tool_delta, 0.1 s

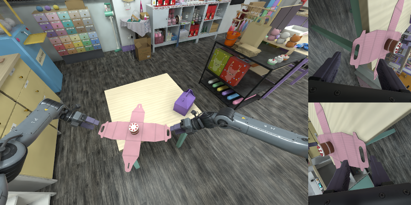R 125 625 301, -74 68 5, 67 74 -5, 44. L -375 622 334, 74 67 -5, 67 -74 -4, 78. Base. Camera 669, 0 77 64, 100 0 0

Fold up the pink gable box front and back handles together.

R501505507503500500500 L499495507498500500466 B500500500
